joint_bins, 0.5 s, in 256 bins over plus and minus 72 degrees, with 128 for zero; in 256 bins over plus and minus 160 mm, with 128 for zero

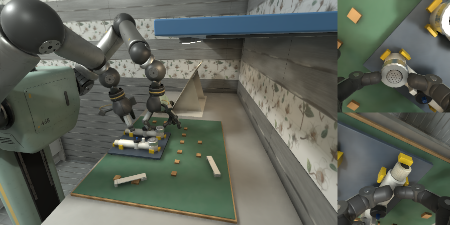R joints 128 0 -97 116 -66 14 90, 385 110 49, 24 14 -96, -50 87 0, 0, tips 0 -11 128, 23 98 133, 0 7 128, -23 96 135. L joints 140 17 -131 107 -56 37 -148, 507 110 62, 3 2 -100, -79 -62 -4, 32, tips 0 27 129, 23 -79 144, 0 -23 131, -23 -78 145. Torso joints 552. Base. Camera 684 -533 397, -20 91 -37, 98 20 -2

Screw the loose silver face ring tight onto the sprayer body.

128 128 128 128 128 128 128 4 128 128 128 128 128 128 128 128 128 128 128 128 119 133 140 124 112 126 209 73 128 129 128 128 128 128 128 127 128 128 128 128 128 128 128 128
